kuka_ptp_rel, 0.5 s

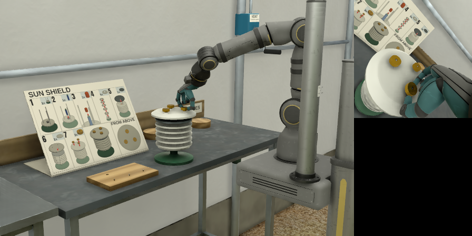R joints -9 -7 30 119 -32 47 67, 394 193 1025, -1 0 -100, 98 -18 -1, 17, tips 14 18 90, 14 60 92, 6 36 55. Torso joints 517. Base. Camera -686 1350 1355, 68 -70 -22, -72 -70 0

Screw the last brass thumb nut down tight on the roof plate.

PTP_REL {A1 -17.78, A2 0.95, A3 -31.56, A4 0.14, A5 49.49, A6 -5.87, A7 -92.14}
GRIP(19.0)
SET_thumb({thumb_x 0.9, thumb_y 1.9, thumb_z 0.8})
SET_index({index_x 0.3, index_y -1.1, index_z 0.1})
SET_middle({middle_x 0.0, middle_y -0.2, middle_z 4.6})
